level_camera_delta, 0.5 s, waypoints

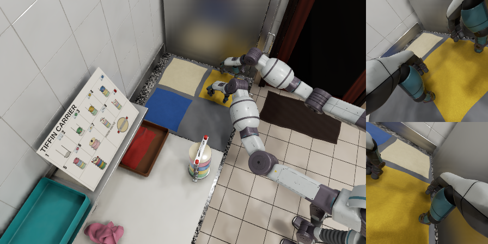R 301 1482 1243, 0 100 0, -78 0 62, 72, tips 21 12 153, 30 104 155, 6 104 154. L 223 1483 1066, 0 100 0, 76 0 -65, 72, tips 21 -12 154, 30 -104 155, 6 -105 155. Base. Camera 1519, 0 86 51, 100 0 0

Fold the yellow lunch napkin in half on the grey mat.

R500507500500500500513t501493500i499506500m500506500 L501507501500499499513t501507500i500494500m500494500 B500500500
